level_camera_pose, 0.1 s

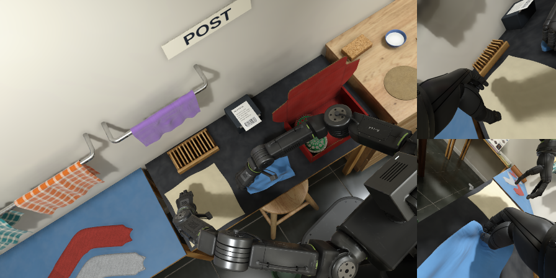R -132 1483 347, 0 100 0, -84 0 -54, 0, tips 14 39 101, 17 50 105, 4 48 104, -11 45 102, -23 46 92. L -338 1404 264, 0 100 0, 31 0 -95, 59, tips 13 -4 104, 18 -75 105, 3 -75 105, -11 -76 102, -23 -77 91. Base. Camera 1502, -18 92 35, 98 19 0
R467871337500600500416500446000t500500500i500500500m500500500r500500500l500500500 L416851316500600500531500405059t500500500i500500500m500500500r500500500l500500500 B500500500

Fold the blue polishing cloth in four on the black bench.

R467872337t502517491i500485494m500495497 Ll500499500
